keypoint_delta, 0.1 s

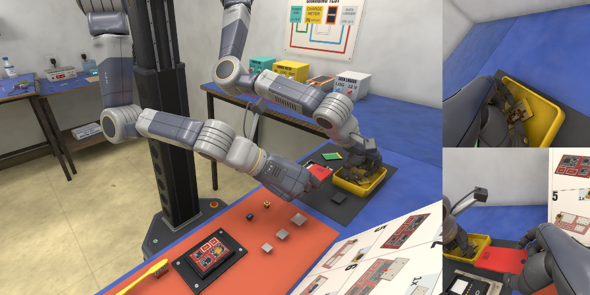R 179 366 455, 57 65 50, 67 0 -75, 25, tips 15 22 124, 15 77 125, 6 45 63, -10 43 56, -22 42 51. L 361 442 549, 0 100 0, -97 0 -23, 18, tips 17 -24 107, 17 -68 108, 6 -45 63, -10 -43 56, -22 -42 51. Base. Camera 1248, -2 51 86, 100 3 0

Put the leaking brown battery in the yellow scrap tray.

R500500500510500489490500512t501513497i501487498m500500500r500500500l501499501 L500501500496501499505501501t500501500i500499500m500501500r500500500l500500500 B500500500
